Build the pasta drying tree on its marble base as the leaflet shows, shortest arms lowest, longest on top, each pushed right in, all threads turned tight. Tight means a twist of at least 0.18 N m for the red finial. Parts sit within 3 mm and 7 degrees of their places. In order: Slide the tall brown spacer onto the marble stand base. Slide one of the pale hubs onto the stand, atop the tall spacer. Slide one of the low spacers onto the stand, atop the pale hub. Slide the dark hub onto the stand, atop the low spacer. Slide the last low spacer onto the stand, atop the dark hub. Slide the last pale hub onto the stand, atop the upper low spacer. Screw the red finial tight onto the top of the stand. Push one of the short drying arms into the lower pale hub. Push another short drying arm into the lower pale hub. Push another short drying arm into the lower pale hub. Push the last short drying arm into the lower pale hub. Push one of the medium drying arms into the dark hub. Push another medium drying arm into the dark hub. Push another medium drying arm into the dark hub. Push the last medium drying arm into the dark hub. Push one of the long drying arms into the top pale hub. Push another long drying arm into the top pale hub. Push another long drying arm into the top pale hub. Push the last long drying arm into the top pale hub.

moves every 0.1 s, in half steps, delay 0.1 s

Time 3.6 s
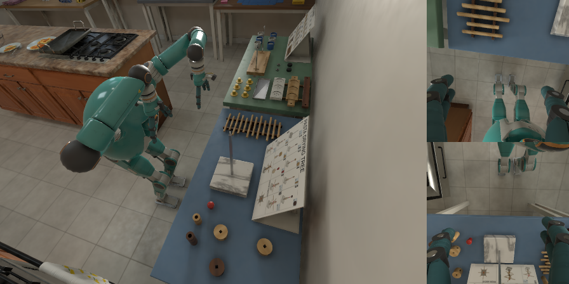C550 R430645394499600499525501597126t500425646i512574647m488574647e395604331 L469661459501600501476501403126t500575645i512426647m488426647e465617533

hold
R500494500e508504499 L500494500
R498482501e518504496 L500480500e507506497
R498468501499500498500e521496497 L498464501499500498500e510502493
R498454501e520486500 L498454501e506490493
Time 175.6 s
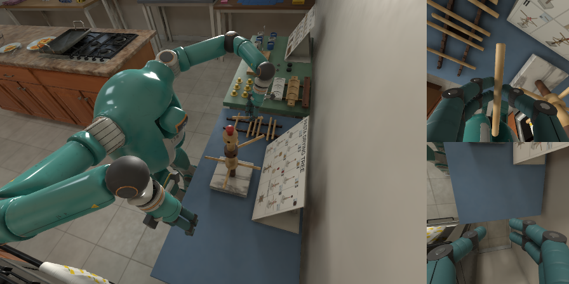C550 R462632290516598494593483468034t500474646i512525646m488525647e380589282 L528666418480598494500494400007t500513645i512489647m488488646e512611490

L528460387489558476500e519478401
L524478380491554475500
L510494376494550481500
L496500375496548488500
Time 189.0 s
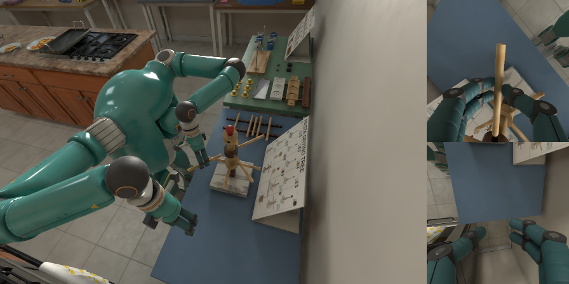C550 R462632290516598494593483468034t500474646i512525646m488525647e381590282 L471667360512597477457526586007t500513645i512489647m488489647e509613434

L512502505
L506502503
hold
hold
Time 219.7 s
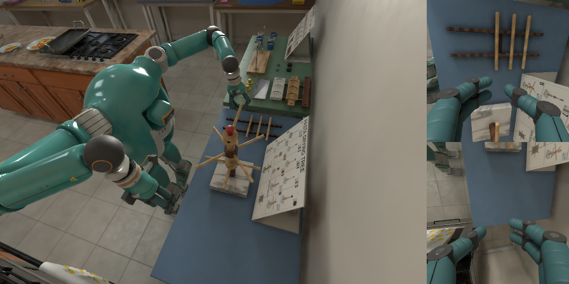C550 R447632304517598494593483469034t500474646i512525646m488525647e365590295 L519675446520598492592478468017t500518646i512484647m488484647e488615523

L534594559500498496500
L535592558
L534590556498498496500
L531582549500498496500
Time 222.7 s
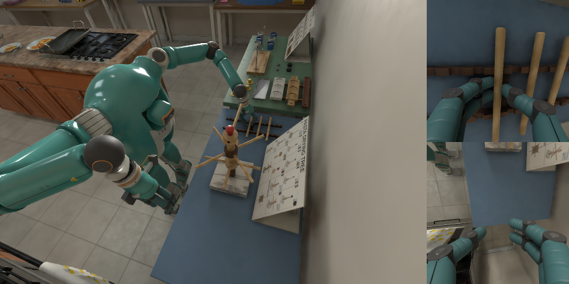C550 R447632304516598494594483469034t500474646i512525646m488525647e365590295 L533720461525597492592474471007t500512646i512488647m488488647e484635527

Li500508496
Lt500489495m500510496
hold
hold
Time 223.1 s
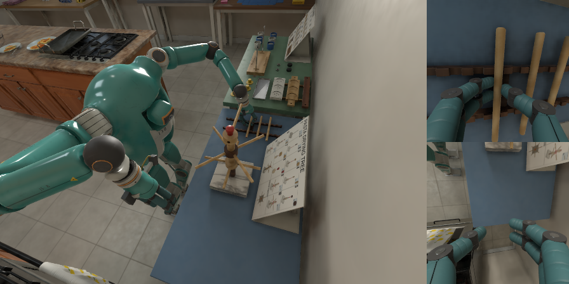C550 R447632304516598494594483469034t500474646i512525646m488525647e365590295 L533720461525597492592474471007t500512646i512488646m488488647e484635527

L498480496500502500500
L497456490497504499500
L504438461496514497500
L512432433494526497500
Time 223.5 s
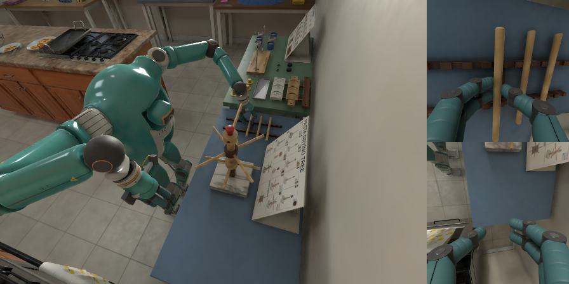C550 R447632304516598494593483469034t500474646i512525646m488525647e365590295 L532714459525596491591473469007t500512646i512488646m488488647e483633527

L517428412491534496500
L518430407488536495500
L520428406486538494500
L520426406484540495500
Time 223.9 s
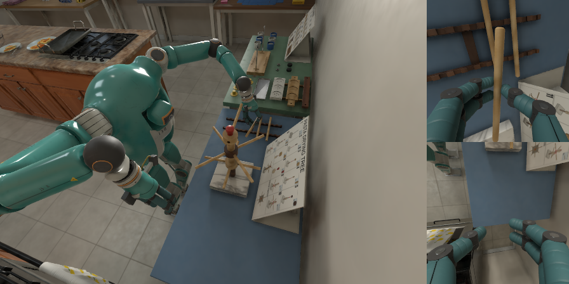C550 R447632304516599494593483469034t500474646i512525646m488525647e365590295 L536698440524594477580468449007t500512646i512488646m488488647e488630521

L519422408480544497500
L519420413477546499500
L517416416471548502500
L513414418468552503500
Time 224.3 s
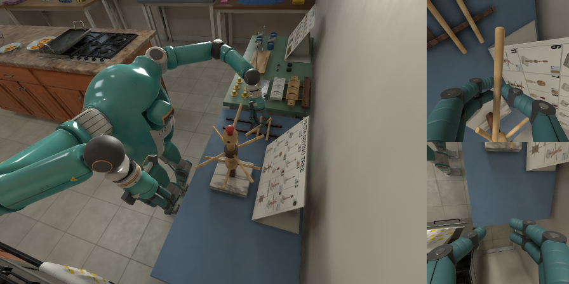C550 R447632304516598494593483469034t500474646i512525646m488525647e365590295 L540681419514589457559457432007t500512646i512488646m488488647e493627512

L511416417464554501500
L507420410464552496500
L502430406465550489500
L499434401465546485500
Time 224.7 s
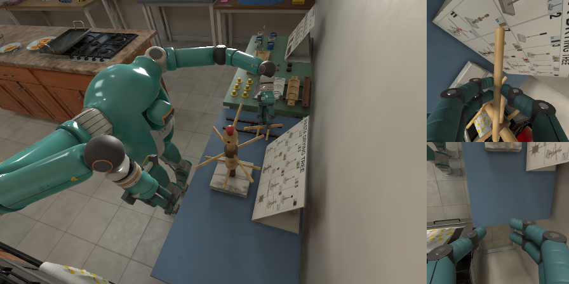C550 R447632304516598494594483469034t500474646i512525646m488525647e365590295 L541663400492575434531439427007t500512646i512488646m488488647e497629498

L499440396466542482500
L498444393466540479500
L493452397468534478500
L491458405471528479500
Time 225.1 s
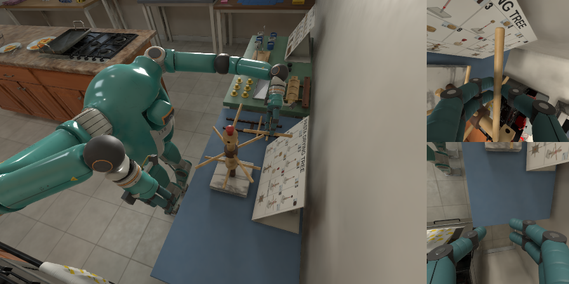C550 R447632304516598494594483469034t500474646i512525646m488525647e365590295 L539649377477558422499420440007t500512646i512488646m488488647e498629476

L488476430480518483500
L485492454488510490500
L490502481
hold
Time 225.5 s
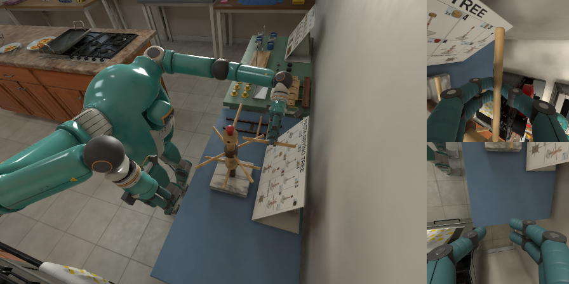C550 R447632304516598494594483469034t500474646i512525646m488525647e365590295 L536645363472550418485413452007t500512646i512488646m488488647e496626460

hold
hold
L494502506
L488504511500498500500
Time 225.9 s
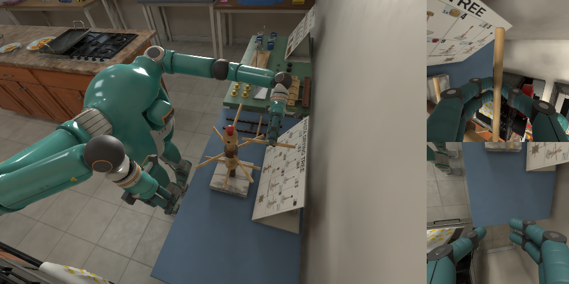C550 R447632304516598494593483469034t500474646i512525646m488525647e365590295 L535645363472550418485413452007t500512646i512488646m488488647e496627462

L485504510
L486500507
L490500503
L496500502
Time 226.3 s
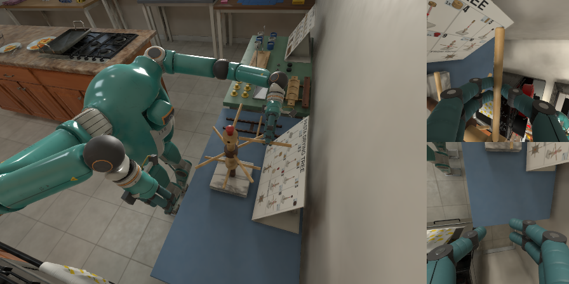C550 R447632304516598494593483469034t500474646i512525646m488525647e365590295 L533645365473550418485413452007t500512646i512488646m488488647e497630466

hold
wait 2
L498500501
L494500501
L494500501
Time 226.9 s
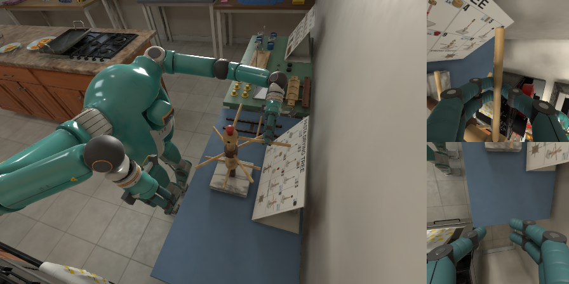C550 R447632304516598494593483469034t500474646i512525646m488525647e365590295 L532645365473550418485413452007t500512646i512488646m488488647e497630467

L495500503
L495500503
hold
L494500501
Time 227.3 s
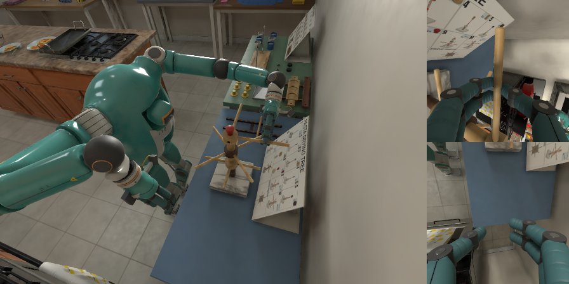C550 R447632304516598494593483469034t500474646i512525646m488525647e365590295 L531646366473550418485413452007t500512646i512488646m488488647e497631469

L492500502
L490500503500502500500
L489500501501504502500
L488502499
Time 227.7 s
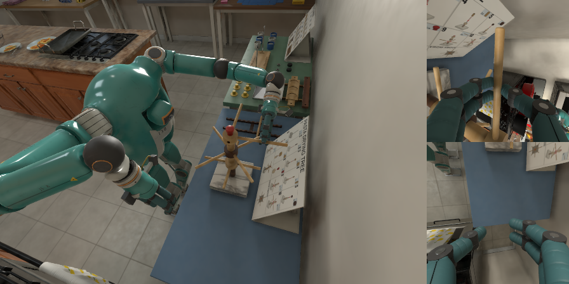C550 R447632304516598494593483469034t500474646i512525646m488525647e365590295 L530646366473550418485413452007t500512646i512488646m488488647e497632470

L488502499501502502500
L490502503
L491500505
L500500500
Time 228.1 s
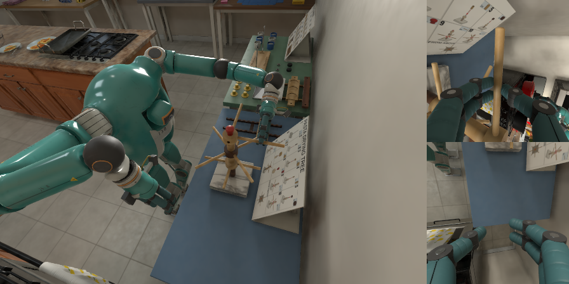C550 R447632304516598494593483469034t500474646i512525646m488525647e365590295 L527646366471550418485413452007t500512646i512488646m488488647e497632471

hold
hold
hold
hold
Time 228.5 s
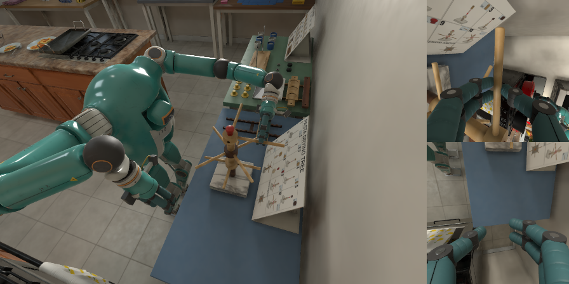C550 R447632304516598494593483469034t500474646i512525646m488525647e365590295 L527646366471550419485413452007t500512646i512488646m488488647e497632471

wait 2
L496500502
L492500502
L492500502
L500498500
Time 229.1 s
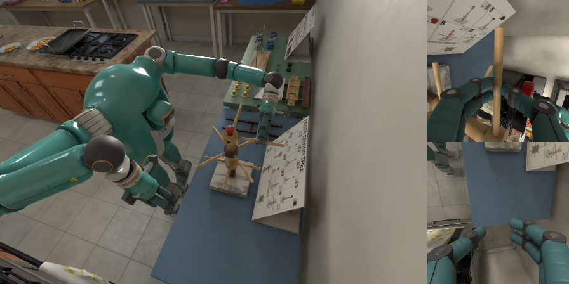C550 R447632304516599494594483469034t500474646i512525646m488525647e365590295 L527646366471550418485413452007t500512646i512487646m488488647e497632472

hold
L499498498
hold
hold
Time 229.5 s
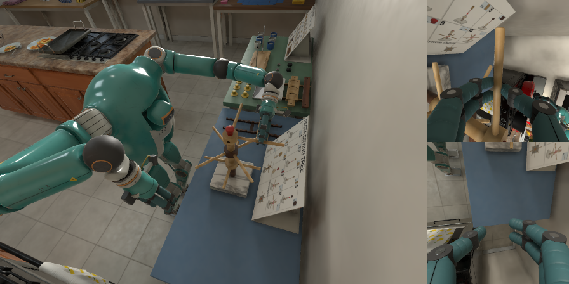C550 R447632304516598494593483469034t500474646i512525646m488525647e365590295 L527646366471550418485413452007t500512646i512488646m488488647e497632471

hold
Lt500495498i500504499m500506498
L499498503t500501500i500501500m500501500
Lt500501500i500498500m500498500
L500498504t500502500i500497500m500497500
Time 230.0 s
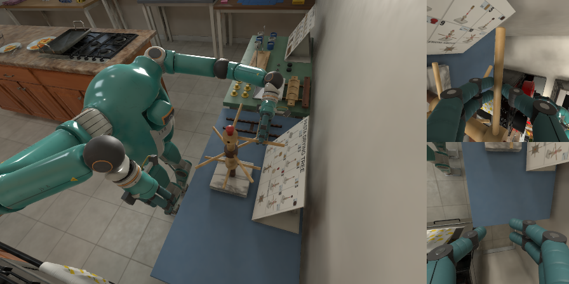C550 R447632304516598494594483469034t500474646i512525646m488525647e365590295 L527646366471550419485413452009t500514646i512487646m488487647e497632471

L503496510t500503500i500496500m500496500
L507490517
L511488528501500497500t500503500
L513490541501504493500i500500499
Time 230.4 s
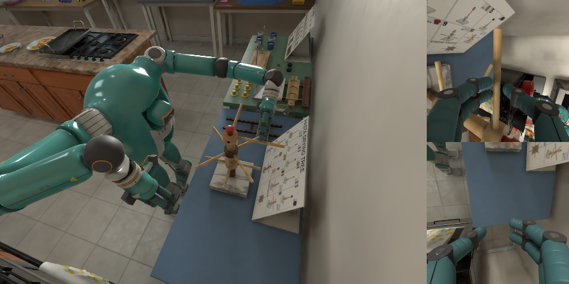C550 R447632304516598494593483469034t500474646i512525646m488525647e365590295 L528644369471550419485414452016t500516646i512483646m488484647e497632473

L516514560507512478500i500501500
L516542577514520463500i500500501m500500499
L515560585519528454500i500500501
L514568586519534451500
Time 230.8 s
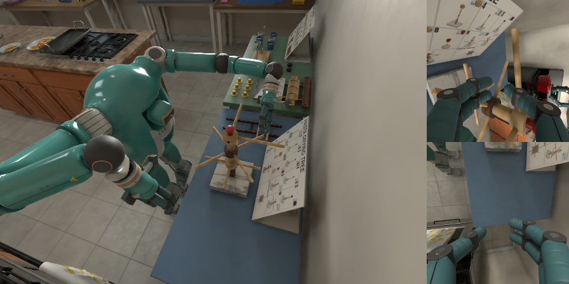C550 R447632304516598494593483469034t500474646i512525646m488525647e365590295 L532651386474564427458425449017t500518646i512483647m488484647e498631483

L514570586520538453500
L515572585521538455500
L514572583523540458500
L513572584524544460500
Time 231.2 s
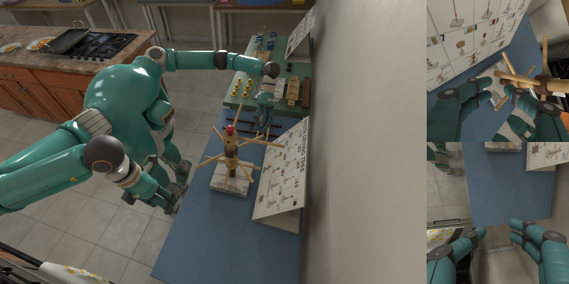C550 R447632304516598494593483469034t500474646i512525646m488525647e365590295 L535665402480579443426449455017t500518646i512483647m488483646e497631491

L512572582525546462500
L513574584527546465500
L514572583529548469500
L514572583528550472500
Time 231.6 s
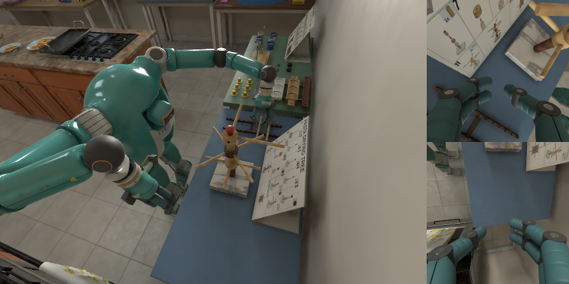C550 R447632304516598494593483469034t500474646i512525646m488525647e365590295 L538681421487593465405479478017t500518646i512483647m488483646e496632498

L513574584527552474500
L512576582529552478500
L512574575529548482500
L511568564525540487500
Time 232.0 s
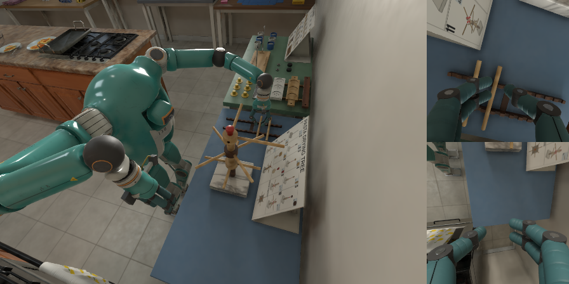C550 R447632304516598494593483469034t500474646i512525646m488525647e365590295 L541698440496599488401497514017t500518646i512483647m488483646e495634503

L506558542516526492500
L503544519509512495500
L500522504504504498500
L500506500
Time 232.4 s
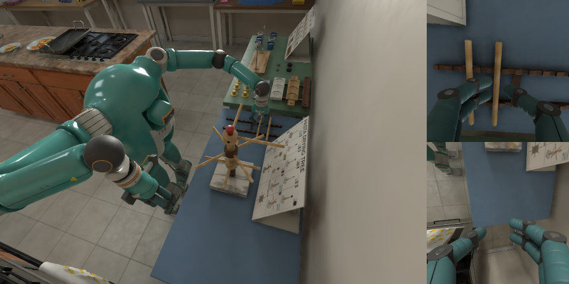C550 R447632304516598494593483469034t500474646i512525646m488525647e365590295 L543709448500600500405500530017t500518646i512483647m488483646e494637504

hold
hold
L504516507
L507532514
L506542515
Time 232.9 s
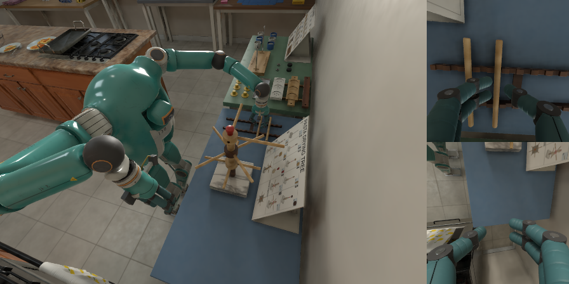C550 R447632304516598494593483469034t500474646i512525646m488525647e365590295 L544711449500600500405500530017t500518646i512483647m488483646e493638504

L505538509
L502530504
L500522500
hold
